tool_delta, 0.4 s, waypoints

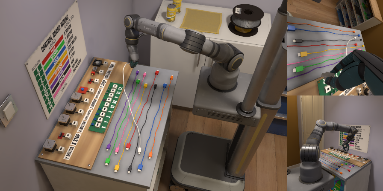R -59 954 1083, -25 95 20, 24 26 -94, 2, tips 14 29 104, 13 50 106, 6 38 53. Base. Camera 1960, 0 74 68, 100 0 0

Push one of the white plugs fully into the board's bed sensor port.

R443508512495475534498t501511497i502489496m500500500 B500500500
